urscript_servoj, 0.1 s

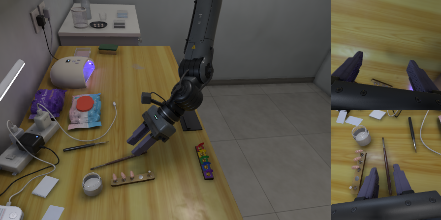R joints 65 46 -131 95 21 -34 -89, 497 -233 47, 70 20 -68, 28 -96 0, 33. L joints -1 3 -14 107 3 -98 12, 434 167 116, 12 0 -99, 0 100 0, 94. Torso joints 497. Base. Camera 512 207 540, -16 -76 -63, -99 16 7
servoj([1.1262, 0.8082, -2.2933, 1.6645, 0.3722, -0.6021, -1.5538]) # right
rq_move(166) # right
servoj([-0.0204, 0.0456, -0.2496, 1.8628, 0.0476, -1.7169, 0.2059]) # left
rq_move(0) # left
set_torso([0.497])
set_base([0.000, 0.000, 0.0000])

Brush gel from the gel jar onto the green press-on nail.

servoj([1.0826, 0.7990, -2.2559, 1.6285, 0.3728, -0.5868, -1.5679]) # right
rq_move(201) # right
servoj([-0.0225, 0.0457, -0.2484, 1.8603, 0.0475, -1.7126, 0.2048]) # left
set_torso([0.498])
